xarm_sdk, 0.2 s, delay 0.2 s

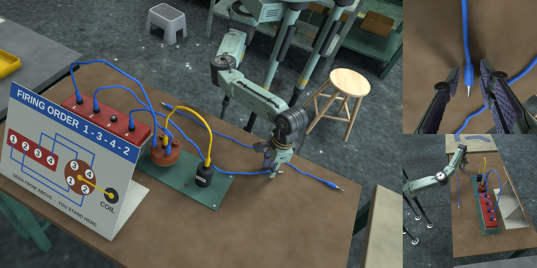R 395 635 889, -6 2 -100, -27 -96 0, 32. Base. Camera 940 1063 1742, -33 -56 -76, -92 36 13
arm.set_servo_cartesian([394.6, 635.3, 888.8, 179.9, 3.8, -15.7])
arm.set_gripper_position(224)
base.move(0.0, 0.0, 0.0)

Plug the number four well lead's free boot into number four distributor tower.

arm.set_servo_cartesian([394.4, 635.3, 879.8, 179.9, 3.8, -15.6])
base.move(-0.1, 0.0, 0.0)
